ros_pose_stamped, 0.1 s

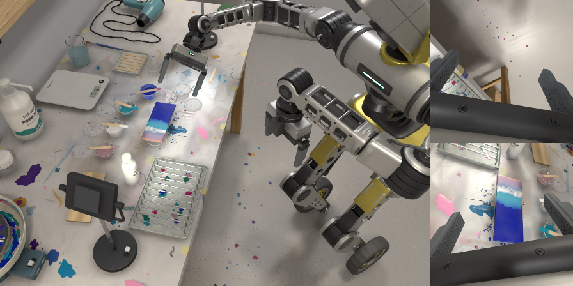R 488 -410 141, 67 46 -57, 74 -45 50, 110. L 403 6 219, 0 0 -100, 0 100 0, 110. Camera 891 475 1029, -33 -54 -77, -85 52 -1
right_pose: {position: {x: 0.4881, y: -0.4101, z: 0.1408}, orientation: {x: 0.717, y: 0.523, z: 0.461, w: 0.013}}
right_gripper: {position: 0.1100}
left_pose: {position: {x: 0.4035, y: 0.0063, z: 0.2193}, orientation: {x: 0.000, y: -1.000, z: 0.000, w: 0.000}}
left_gripper: {position: 0.1100}

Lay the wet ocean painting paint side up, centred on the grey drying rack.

right_pose: {position: {x: 0.4910, y: -0.4094, z: 0.1399}, orientation: {x: 0.721, y: 0.523, z: 0.454, w: 0.007}}
left_pose: {position: {x: 0.4034, y: 0.0063, z: 0.2192}, orientation: {x: 0.000, y: -1.000, z: 0.000, w: 0.000}}
